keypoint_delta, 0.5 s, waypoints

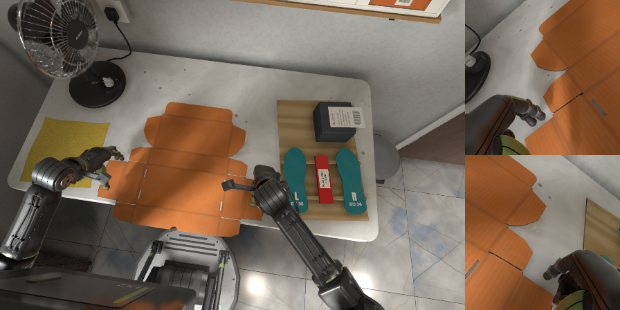R 79 766 177, -10 98 -17, 18 19 97, 60, tips 15 -5 124, 15 96 126, 6 44 75, -10 40 66, -22 39 60. L -374 766 229, 1 99 -15, -15 -15 -98, 88, tips 15 5 125, 24 -98 125, 6 -99 125, -10 -40 66, -22 -39 60. Base. Camera 809, 1 94 35, 100 -1 0

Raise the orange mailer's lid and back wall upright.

R534500539421457476449498464t500500501i501502499m500500500r500500500l500500500 L538502475519500496525496505t500500500i500500501m500500500r500500500l501500499 B500500500
